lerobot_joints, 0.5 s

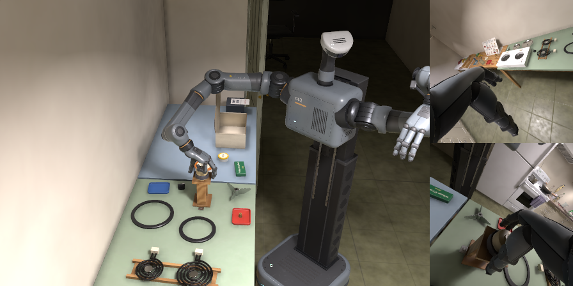R joints 77 67 -98 70 -38 79 62, 537 -246 158, 0 0 -100, -50 86 0, 91, tips 16 -7 124, 28 100 125, 6 100 125, -13 40 65. L joints -48 87 97 110 106 -100 12, 339 502 547, 0 0 -100, -100 0 0, 96, tips 17 13 122, 29 -106 123, 6 -107 125, -18 -107 121. Torso joints 750. Camera 1549 922 1250, -58 -62 -52, -73 68 0
{"right_j1.pos": 76.6, "right_j2.pos": 67.1, "right_j3.pos": -98.1, "right_j4.pos": 69.9, "right_j5.pos": -38.2, "right_j6.pos": 79.3, "right_j7.pos": 62.2, "right_grip.pos": 94, "right_thumb_x.pos": 16.4, "right_thumb_y.pos": -7.3, "right_thumb_z.pos": 123.5, "right_index_x.pos": 28.4, "right_index_y.pos": 99.7, "right_index_z.pos": 124.8, "right_middle_x.pos": 5.6, "right_middle_y.pos": 99.8, "right_middle_z.pos": 124.8, "right_ring_x.pos": -13.2, "right_ring_y.pos": 40.5, "right_ring_z.pos": 65.4, "left_j1.pos": -48.2, "left_j2.pos": 87.1, "left_j3.pos": 97.0, "left_j4.pos": 109.6, "left_j5.pos": 106.1, "left_j6.pos": -99.9, "left_j7.pos": 12.5, "left_grip.pos": 100, "left_thumb_x.pos": 16.8, "left_thumb_y.pos": 12.7, "left_thumb_z.pos": 121.9, "left_index_x.pos": 29.1, "left_index_y.pos": -106.0, "left_index_z.pos": 123.5, "left_middle_x.pos": 5.6, "left_middle_y.pos": -106.9, "left_middle_z.pos": 124.6, "left_ring_x.pos": -18.0, "left_ring_y.pos": -107.0, "left_ring_z.pos": 121.0, "t1.pos": 749.6}

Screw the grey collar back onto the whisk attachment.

{"right_j1.pos": 80.4, "right_j2.pos": 70.4, "right_j3.pos": -96.5, "right_j4.pos": 73.1, "right_j5.pos": -38.4, "right_j6.pos": 82.6, "right_j7.pos": 65.8, "right_grip.pos": 94, "right_thumb_x.pos": 15.9, "right_thumb_y.pos": -7.2, "right_thumb_z.pos": 123.5, "right_index_x.pos": 28.1, "right_index_y.pos": 99.6, "right_index_z.pos": 124.8, "right_middle_x.pos": 5.6, "right_middle_y.pos": 100.6, "right_middle_z.pos": 124.7, "right_ring_x.pos": -13.2, "right_ring_y.pos": 40.5, "right_ring_z.pos": 66.4, "left_j1.pos": -48.2, "left_j2.pos": 87.1, "left_j3.pos": 97.0, "left_j4.pos": 109.6, "left_j5.pos": 106.1, "left_j6.pos": -99.9, "left_j7.pos": 12.5, "left_grip.pos": 100, "left_thumb_x.pos": 16.8, "left_thumb_y.pos": 12.7, "left_thumb_z.pos": 121.9, "left_index_x.pos": 29.1, "left_index_y.pos": -106.0, "left_index_z.pos": 123.5, "left_middle_x.pos": 5.6, "left_middle_y.pos": -106.9, "left_middle_z.pos": 124.6, "left_ring_x.pos": -18.0, "left_ring_y.pos": -107.0, "left_ring_z.pos": 121.0, "t1.pos": 749.7}
